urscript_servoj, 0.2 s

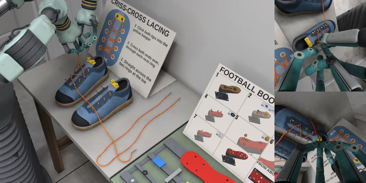R joints 123 -5 -107 79 -88 76 -159, 510 158 182, 28 21 -94, 73 58 35, 0, tips 0 -8 147, 5 4 145, -7 3 144. L joints 113 29 -105 64 -93 127 -148, 530 178 190, -30 -25 -92, -71 -59 39, 22, tips 0 -28 102, 12 -7 146, -12 -7 146. Torso joints 202. Base. Camera 460 -954 1000, 18 69 -70, 97 -26 0
servoj([2.1512, -0.0905, -1.8637, 1.3781, -1.5435, 1.3179, -2.7834]) # right
rq_move(255) # right
set_thumb([0.000, -0.008, 0.147]) # right
set_index([0.005, 0.004, 0.145]) # right
set_middle([-0.007, 0.003, 0.144]) # right
servoj([1.9741, 0.4989, -1.8282, 1.1180, -1.6246, 2.2138, -2.5862]) # left
rq_move(216) # left
set_thumb([0.000, -0.028, 0.102]) # left
set_index([0.012, -0.007, 0.146]) # left
set_middle([-0.012, -0.007, 0.146]) # left
set_torso([0.202])
set_base([0.000, 0.000, 0.0000])

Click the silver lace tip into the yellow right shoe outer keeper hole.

servoj([2.1329, -0.0734, -1.8492, 1.3751, -1.5302, 1.3069, -2.7423]) # right
rq_move(250) # right
set_thumb([0.000, -0.006, 0.145]) # right
set_index([-0.011, -0.002, 0.134]) # right
set_middle([0.011, 0.002, 0.134]) # right
servoj([2.0012, 0.5976, -1.8092, 1.1947, -1.6361, 2.1680, -2.5684]) # left
set_thumb([0.000, -0.028, 0.101]) # left
set_middle([-0.013, -0.007, 0.146]) # left
set_base([0.000, 0.000, -0.0001])
